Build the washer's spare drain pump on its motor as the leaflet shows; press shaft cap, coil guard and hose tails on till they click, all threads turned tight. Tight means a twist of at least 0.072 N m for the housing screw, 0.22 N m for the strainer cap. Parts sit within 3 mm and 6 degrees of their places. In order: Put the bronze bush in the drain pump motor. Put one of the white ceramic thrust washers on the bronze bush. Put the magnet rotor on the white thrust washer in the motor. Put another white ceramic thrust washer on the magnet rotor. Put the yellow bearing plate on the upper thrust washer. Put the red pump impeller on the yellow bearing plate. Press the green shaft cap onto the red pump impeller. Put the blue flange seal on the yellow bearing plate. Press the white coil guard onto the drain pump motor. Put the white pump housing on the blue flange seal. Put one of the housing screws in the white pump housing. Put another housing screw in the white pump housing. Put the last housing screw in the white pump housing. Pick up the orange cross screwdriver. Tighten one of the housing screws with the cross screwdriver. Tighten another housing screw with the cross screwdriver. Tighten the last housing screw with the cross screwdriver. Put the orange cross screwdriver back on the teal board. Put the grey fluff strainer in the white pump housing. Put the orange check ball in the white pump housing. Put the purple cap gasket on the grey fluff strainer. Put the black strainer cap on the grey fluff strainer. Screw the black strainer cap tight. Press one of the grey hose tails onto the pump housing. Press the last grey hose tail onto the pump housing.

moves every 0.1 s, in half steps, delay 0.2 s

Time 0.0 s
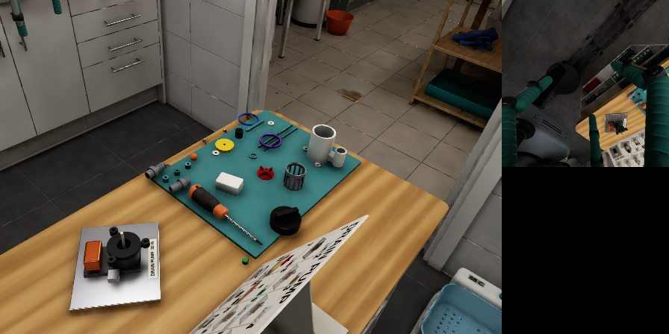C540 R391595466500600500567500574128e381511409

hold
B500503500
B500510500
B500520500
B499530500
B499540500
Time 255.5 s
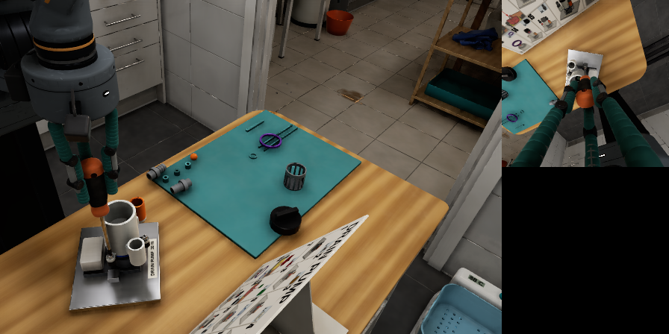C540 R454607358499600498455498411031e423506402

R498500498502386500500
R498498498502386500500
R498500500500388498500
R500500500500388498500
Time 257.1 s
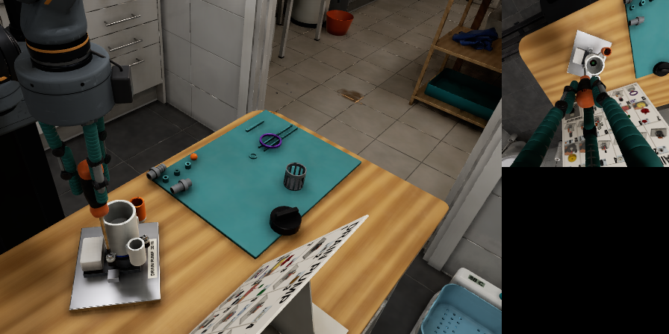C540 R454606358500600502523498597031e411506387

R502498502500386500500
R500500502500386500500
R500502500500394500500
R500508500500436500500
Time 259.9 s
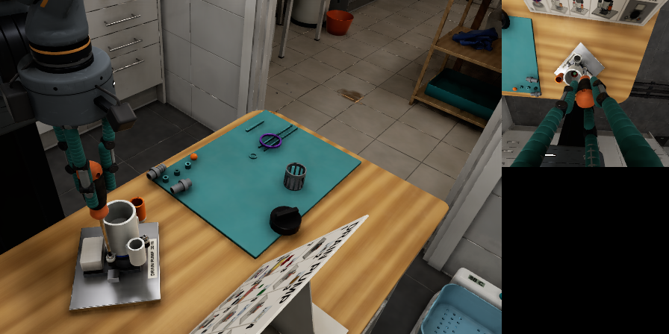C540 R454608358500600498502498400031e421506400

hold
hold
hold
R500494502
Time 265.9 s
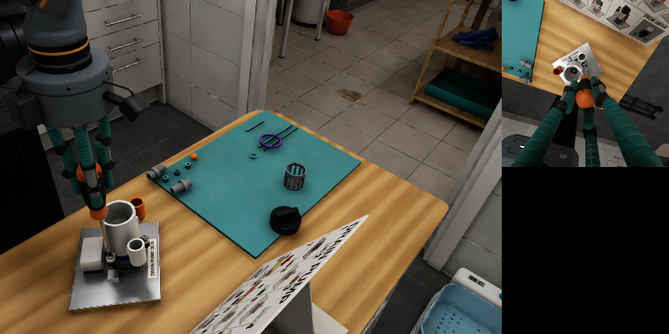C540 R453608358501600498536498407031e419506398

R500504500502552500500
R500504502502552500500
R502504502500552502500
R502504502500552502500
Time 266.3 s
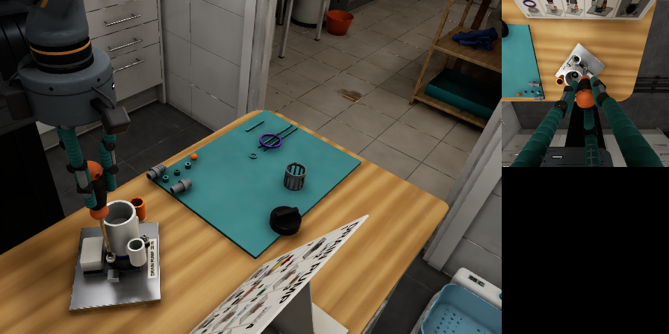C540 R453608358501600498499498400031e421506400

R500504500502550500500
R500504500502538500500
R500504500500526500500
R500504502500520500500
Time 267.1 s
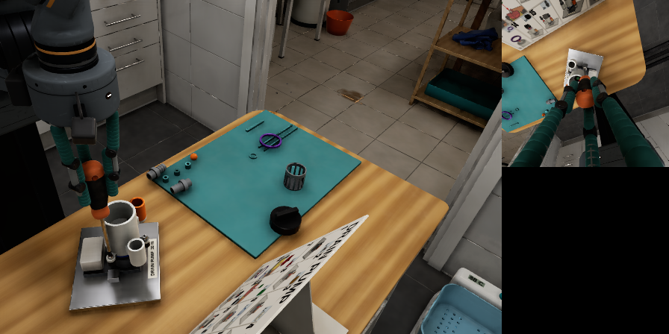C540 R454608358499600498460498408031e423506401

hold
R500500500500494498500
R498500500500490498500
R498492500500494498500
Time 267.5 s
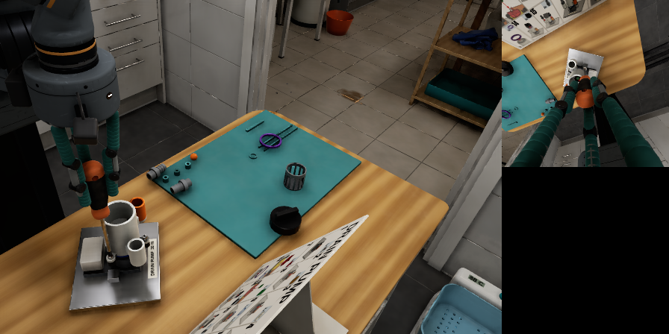C540 R454608358499600498461498408031e423506401

R500486500
R500488500500498500500
R500496500
hold
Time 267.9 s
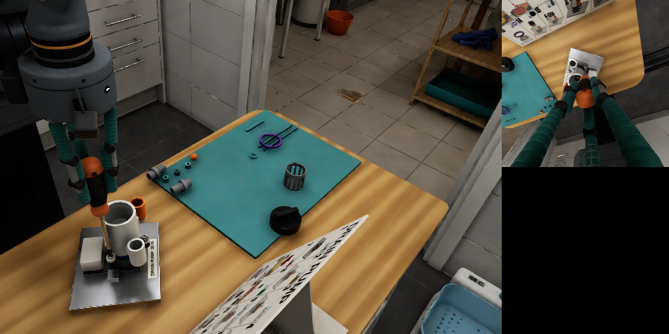C540 R454606358500600498465498406031e422506402

hold
R500480500
R500458500
R500440500
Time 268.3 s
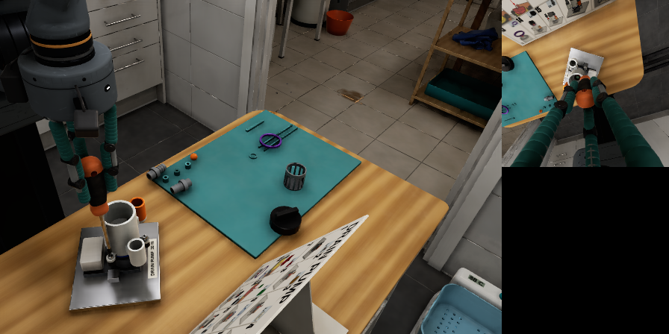C540 R454606358500600498465498406031e422506402

R500430500
R500428500
R500438500502496502500
R500460500502480502500
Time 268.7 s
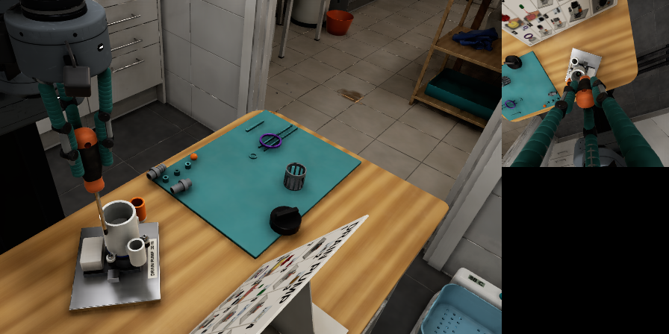C540 R454592358500600498465498406031e419506405

R500482500500460502500
R498492502500436500500
R498492506502418500500
R498492510502412500500
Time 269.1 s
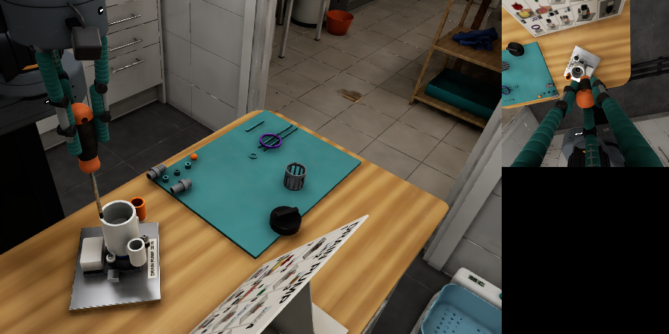C540 R454584358500600498487498401031e417506405

R498494510500408502500
R498498512500408502500
R498498512502408500500
R498498512502408500500
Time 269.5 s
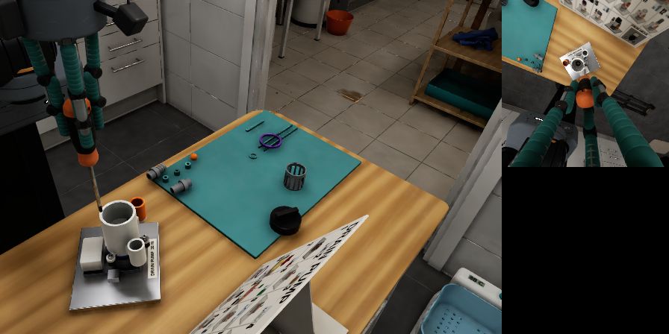C540 R453583360500600498553499415031e413506404

R496500510502408500500
R498500512502408500500
R498500512500408500500
R498500512500408500500
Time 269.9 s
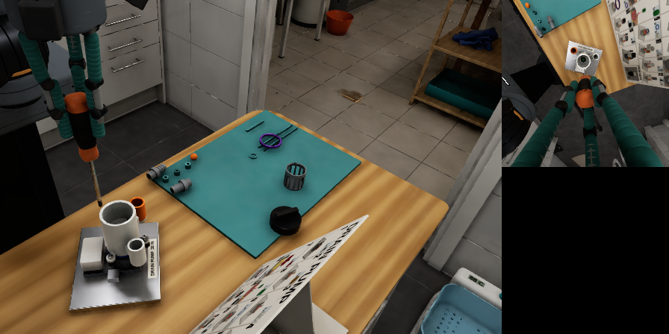C540 R453583363500600499595500470031e409506403

R498500512502408500500
R498500512502408500500
R498500512500408500500
R498500512500408500500
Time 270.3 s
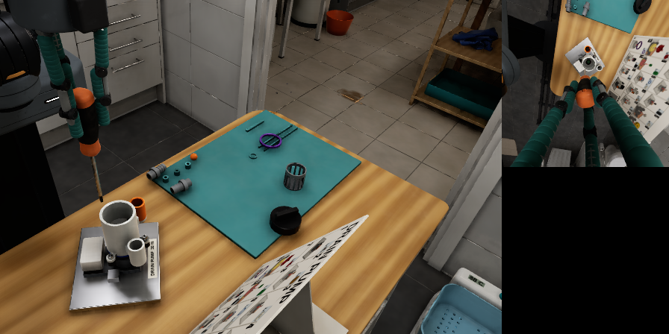C540 R452583366500600500592500540031e405506400

R496502512500408500500
R496502512502408500500
R498502512502408502500
R498500512500408502500
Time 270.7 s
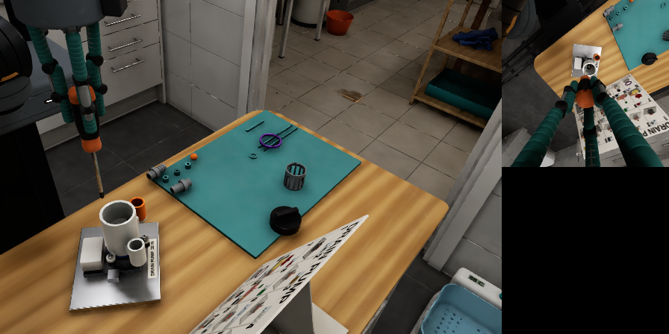C540 R452583368500600499544500590031e401506397

R498502512500408500500
R498502512500408500500
R498502510502408500500
R498502510502408500500
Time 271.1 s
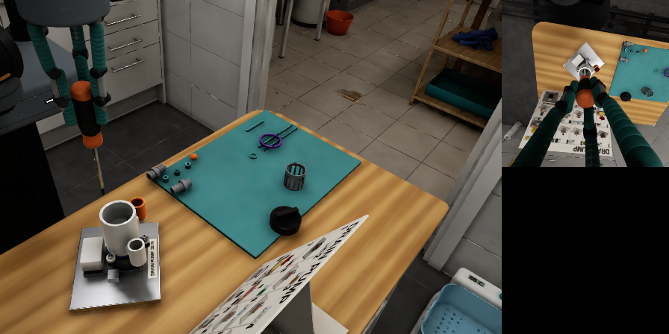C540 R451584371500600500474500597031e398506394

R498504512500408500500
R496506512500408502500
R498506510500408502500
R500506506502414500500
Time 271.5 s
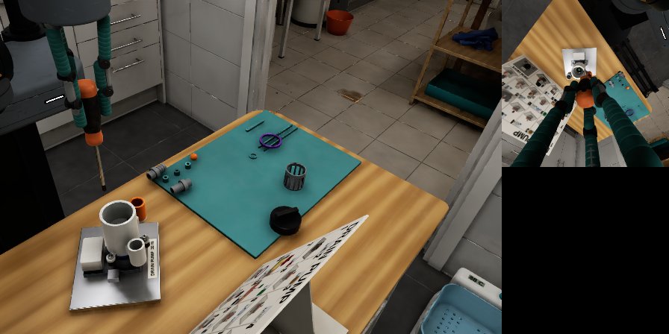C540 R451584373499600499417500557031e395506390

R500508504502422500500
R498510502502436500500
R500514502500454500500
R500530502500476500500
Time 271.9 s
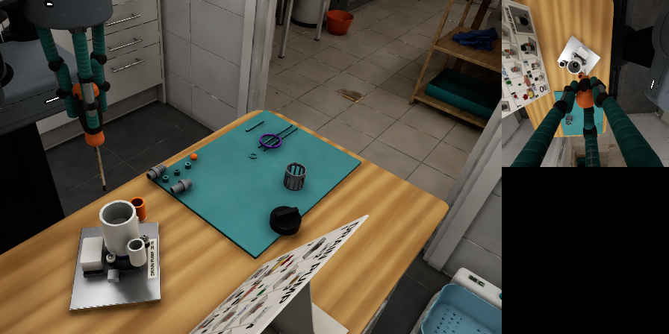C540 R450586375498600500400498497031e395506387

R500548500
R500558500
R500558500
R500546500
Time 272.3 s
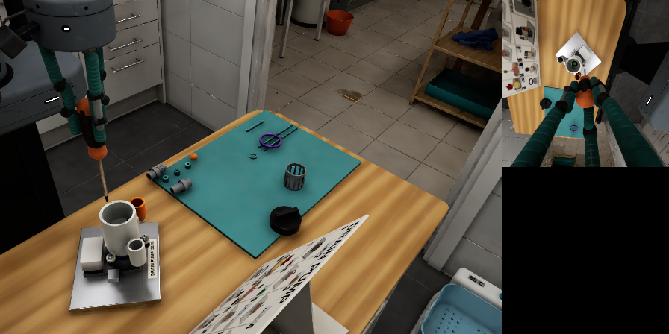C540 R451595375498600500402498481031e396506386

R500530500
R500516500
R500506500
hold
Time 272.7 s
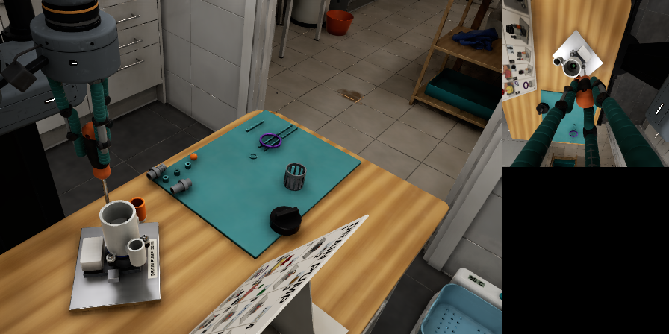C540 R451604375498600500402498481031e399506386

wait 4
R500502498
R502506496
R502508494
R502508494
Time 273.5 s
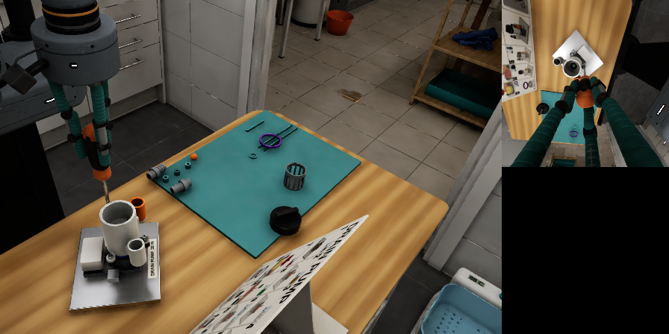C540 R451604375498600500402498481031e400506386

R502506496
R502506498
R500506500
R500506500
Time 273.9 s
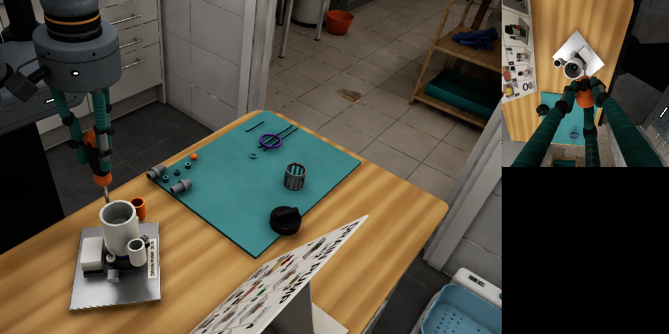C540 R451606374498600500402498481031e401506385

R500508500
R500500500
hold
hold
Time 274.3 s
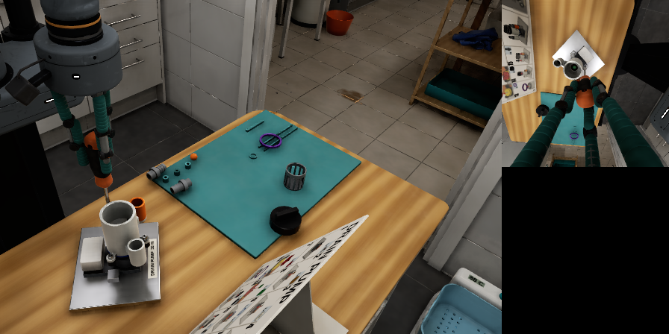C540 R451607374498600500402498481031e402506385

hold
hold
hold
R500502500
R500504500498508500500
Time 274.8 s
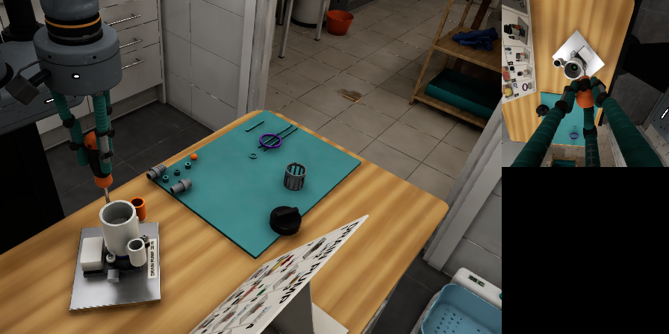C540 R451607374498600500402498481031e402506385

R502504498498546500500
R502504496500588500500
R502504496500608500500
R500502498500612500500
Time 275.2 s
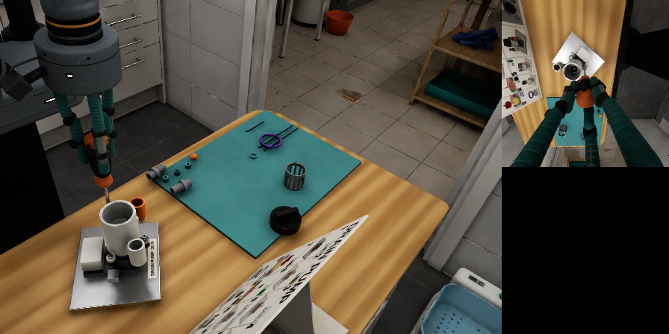C540 R451607374498600500400498505031e402506385

R500502498498612500500
R500502498498612500500
R500502498500610500500
R500502496500612500500
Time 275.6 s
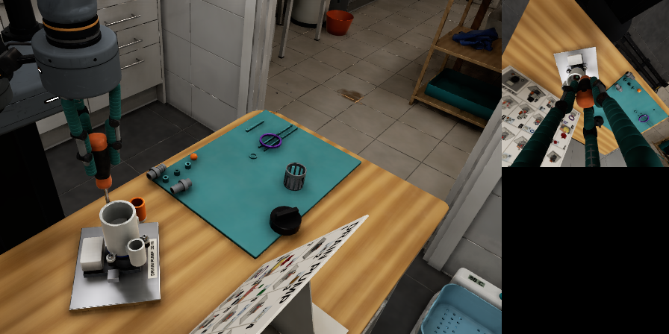C540 R451607373499600502439498579031e403506388

R500502498500612500500
R500502498498612500500
R498502500498610500500
R498502500498610500500
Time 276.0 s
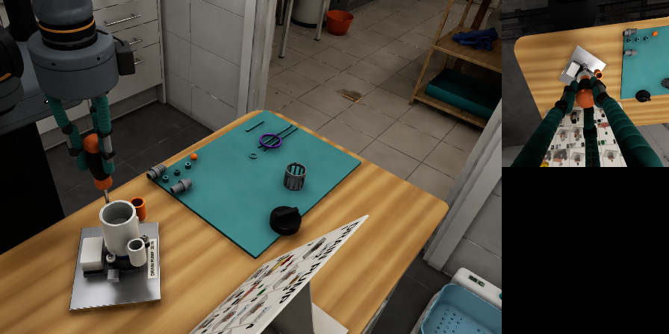C540 R451607373500600503519497598031e403506392

R500502500500612500500
R500502498500612500500
R500502500498610500500
R500502500498610500500
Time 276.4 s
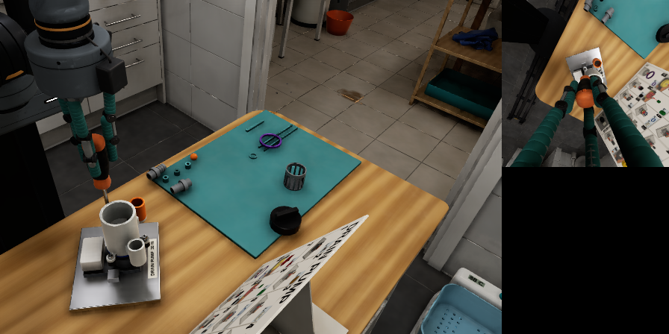C540 R451607373502600502587498549031e404506397

R500502500498612500500
R500502500498610500500
R502502500498610500500
R502502500500612500500
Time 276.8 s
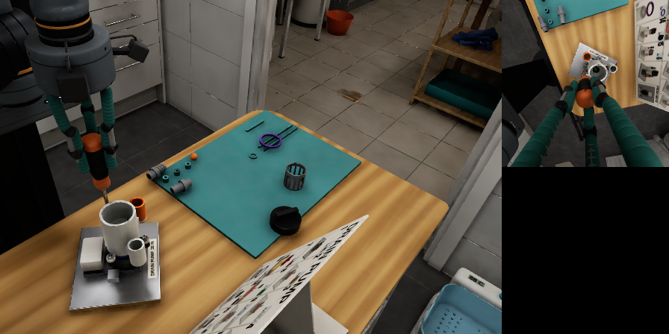C540 R450607374502600500594498467031e407506404

R502502500500612500500
R502502500498604500500
R502502500498564500500
R502502498498522500500
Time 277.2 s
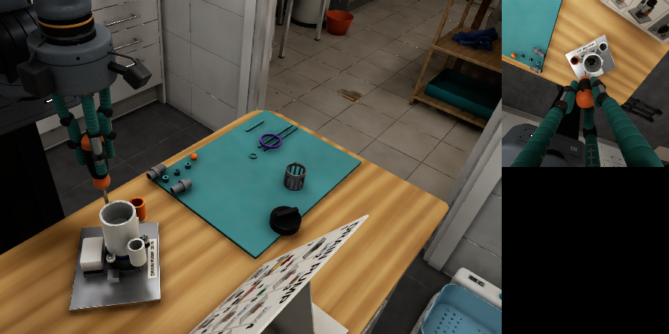C540 R450607374501600499538499408031e411506410

hold
hold
R500502500498528500500
R500502502498558500500
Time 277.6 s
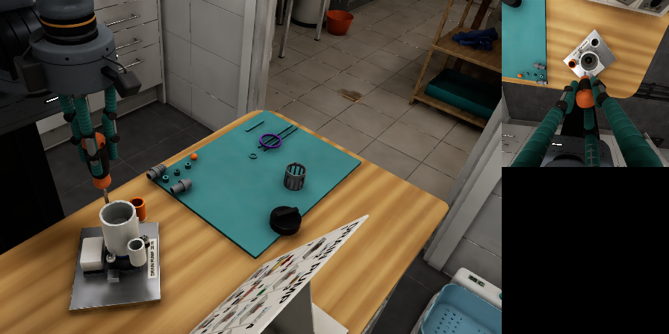C540 R451607374501600499519499402031e413506411

R502502500498568500500
R502502500500564500500
R502502498500540500500
R502502498500514500500
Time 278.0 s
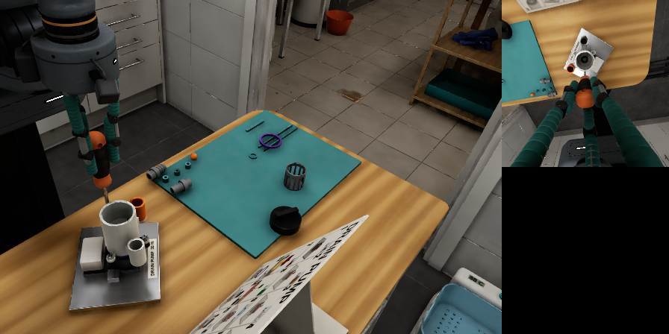C540 R451607374500600498479498402031e415506413

hold
R500502500
hold
R500502500498504500500e506500508
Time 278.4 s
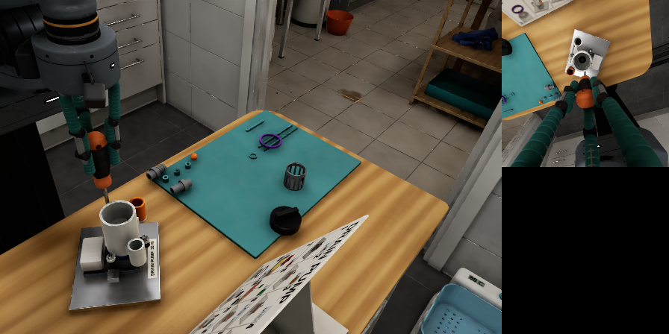C540 R451607374500600499466498406031e416506414

R500502500498510500500e510500508
hold
hold
hold
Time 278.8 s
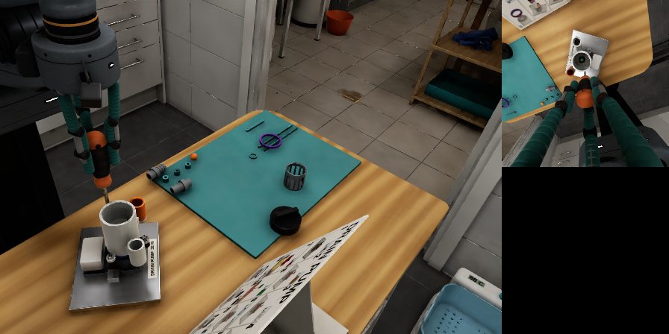C540 R451607374500600498462498408031e417506415

R500494498
R500486500500492500500
R500488500500452500500
R498496500500408500500e492502498
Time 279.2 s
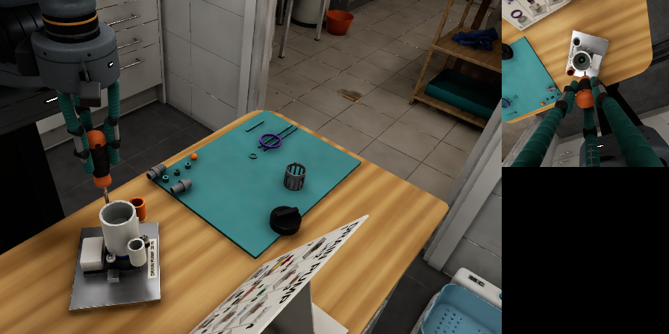C540 R451607374500600498462498407031e417506415

R498500498500388500500e504500508
R498500498500388500500e516500516
R498500500498388500500e516498514
R498500500498388500500e508498508
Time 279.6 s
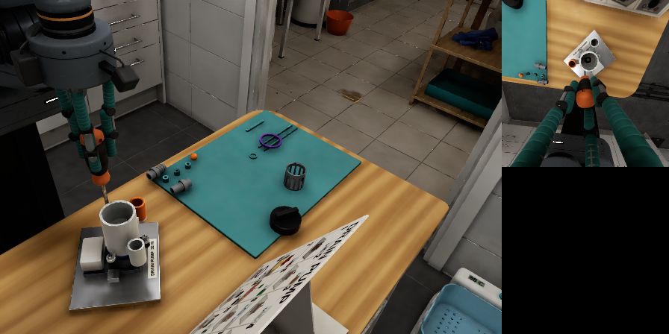C540 R450606374501600499530498405031e416506416

R498500498498386500500
R500500496500386500500
R500498496500388500500
R500500498500388500500
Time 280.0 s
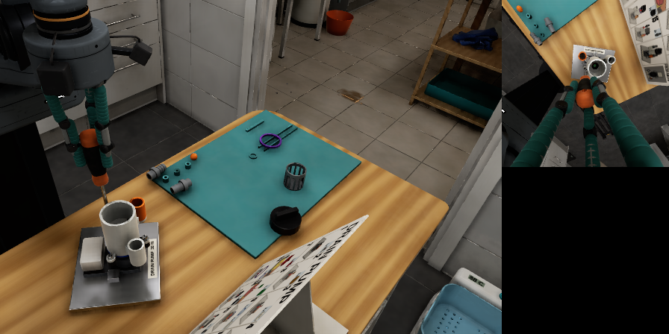C540 R450606374502600499592498461031e417506417

R500500500500386500500
R502500498500386500500
R502500498500386500500e494500482
R502500498500388500500
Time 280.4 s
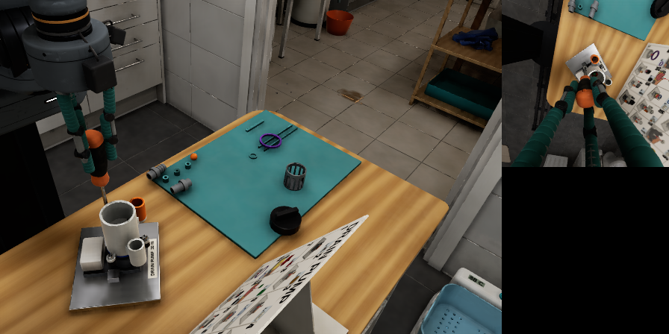C540 R450606373502600501589498545031e415506413

R502498500500386500500
R502500500500386500500
R502500500500388500500
R502500500500388500500
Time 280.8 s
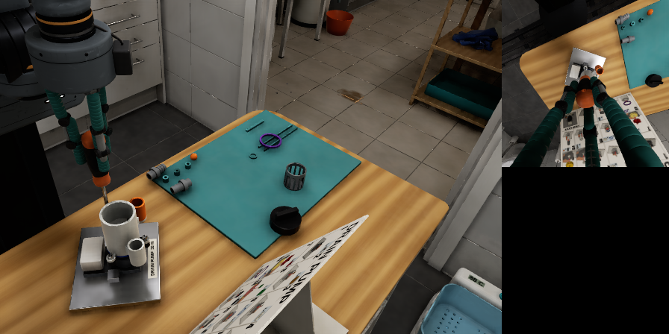C540 R451606373500600501523499597031e412506409

R502500502500388500500
R500500502500388500500
R500500502500388500500
R500500502502396500500
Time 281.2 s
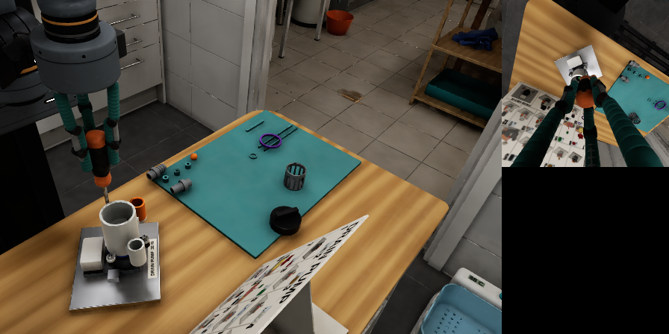C540 R451606373499600501441498581031e410506404

R500508502502434500500
R502514500500486498500
R502510500500546498500e512500514
R500504498500592500500
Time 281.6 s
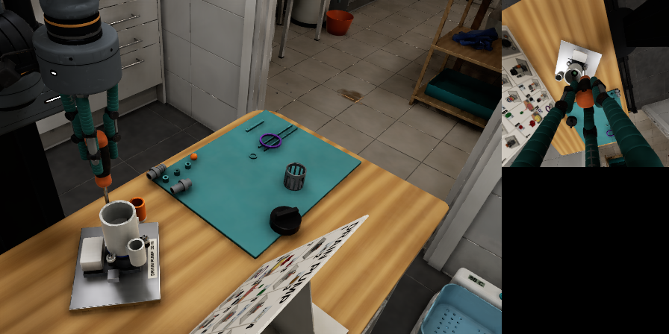C540 R451607374498600501405498532031e407506399

R500502498500612500500
R500502498500614500500
R498504498500614500500
R498504498500616500500
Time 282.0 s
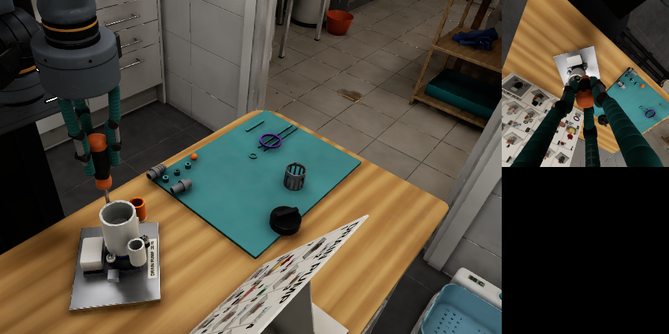C540 R451607373499600502446498584031e410506403

R498502498500616500500
R498502498500616502500
R498502498500616502500
R498502500498616502500
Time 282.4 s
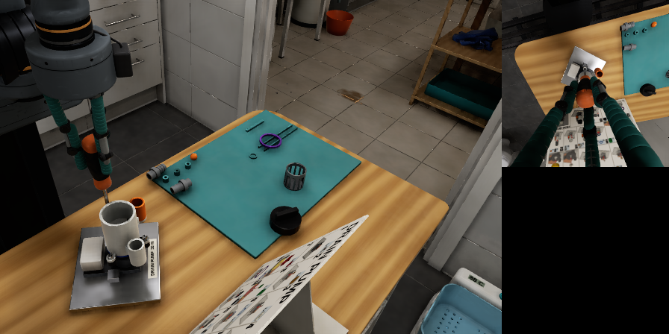C540 R450608373501600503530497595031e412506407

R498502500498614502500
R498502500498614500500
R498504500500614500500
R500504500500616502500
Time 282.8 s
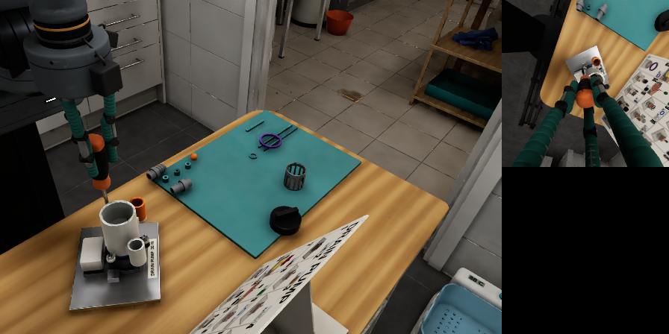C540 R450608373502600502592497538031e415506411

R500504502500616502500
R500504502498614502500
R500504502498614502500
R500504500500614500500
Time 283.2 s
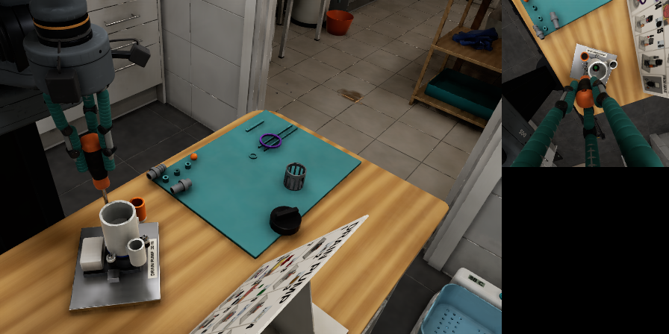C540 R450608374502600500588498453031e418506415

R502504500500616500500
R502504500500616502500
R502504500500614502500
R502504500500606500500
